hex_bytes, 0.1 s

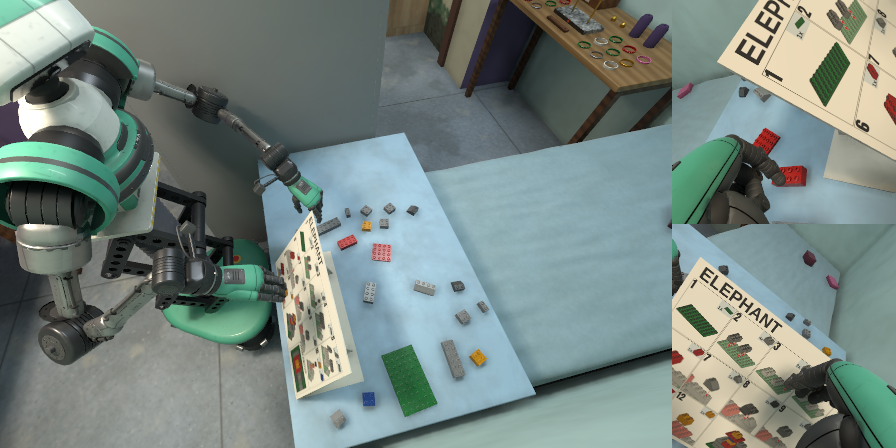R -204 689 255, 0 100 0, 98 0 22, 96, tips 15 -12 123, 21 106 124, 4 106 125, -13 107 122, -28 104 102. L -108 833 555, 0 100 -1, -85 0 53, 38, tips 14 -10 124, 15 -84 125, 6 -43 75, -10 -41 66, -21 -39 59. Base. Camera 1697, -2 85 53, 100 3 0

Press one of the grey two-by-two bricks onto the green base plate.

8008008008008008000008008008008008008008008008008008008008008008008358798EA806803751974800800800800800800800800800800800800800800800800800800
